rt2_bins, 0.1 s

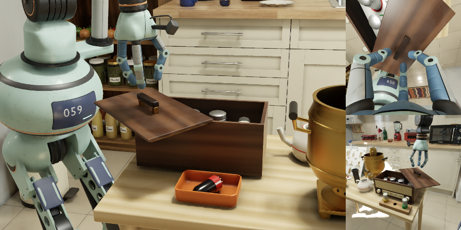R 378 -34 932, 2 6 -100, -25 -97 -6, 37, tips 0 -38 147, 18 10 149, -19 11 149. Base. Camera 1137 -675 1209, -67 65 -35, 70 71 -3

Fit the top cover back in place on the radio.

0 128 128 128 128 128 128 214 128 132 128 124 125 127 132 125 127 128 128 128
